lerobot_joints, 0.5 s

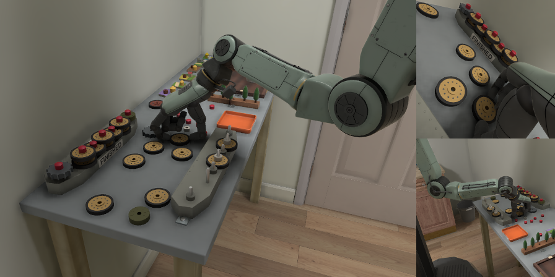R joints 15 6 90 30 -75 -57, 571 -21 738, 0 0 -100, 78 63 0, 29, tips 21 23 129, 22 91 130, 8 52 89, -14 48 80. Torso joints 654. Base. Camera 66 562 1198, 50 -70 -51, -80 -59 3
{"j1.pos": 15.4, "j2.pos": 5.9, "j3.pos": 90.1, "j4.pos": 30.4, "j5.pos": -74.6, "j6.pos": -57.0, "grip.pos": 25, "thumb_x.pos": 21.3, "thumb_y.pos": 22.9, "thumb_z.pos": 129.3, "index_x.pos": 21.7, "index_y.pos": 90.5, "index_z.pos": 130.3, "middle_x.pos": 7.6, "middle_y.pos": 52.2, "middle_z.pos": 89.3, "ring_x.pos": -13.6, "ring_y.pos": 48.4, "ring_z.pos": 79.7, "t1.pos": 654.3, "forward.pos": 0.0, "left.pos": 0.0, "turn_left.pos": 0.0}

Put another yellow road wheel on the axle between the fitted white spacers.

{"j1.pos": 15.3, "j2.pos": 5.9, "j3.pos": 89.5, "j4.pos": 30.3, "j5.pos": -74.2, "j6.pos": -57.2, "grip.pos": 12, "thumb_x.pos": 21.2, "thumb_y.pos": 26.5, "thumb_z.pos": 130.6, "index_x.pos": 21.8, "index_y.pos": 85.1, "index_z.pos": 130.4, "middle_x.pos": 7.7, "middle_y.pos": 52.3, "middle_z.pos": 84.3, "ring_x.pos": -13.6, "ring_y.pos": 48.4, "ring_z.pos": 75.7, "t1.pos": 653.8, "forward.pos": 0.0, "left.pos": 0.0, "turn_left.pos": 0.0}
